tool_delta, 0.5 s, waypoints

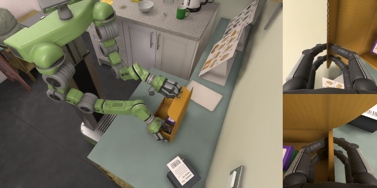R 118 940 372, 65 65 -40, -48 -7 -88, 2, tips 19 -8 146, 18 10 146, -18 8 145, -18 -10 145. L 166 724 523, 86 25 -44, -23 97 11, 0, tips 18 5 145, 18 -7 146, -18 -8 146, -18 5 145. Base. Camera 976, -3 81 59, 100 4 0

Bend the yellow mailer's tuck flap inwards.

R500500500500500500498t500529482i500456468m500455460r500545462 L500557518548499501500t500471479i500543464m500544463r500458465 B500500500
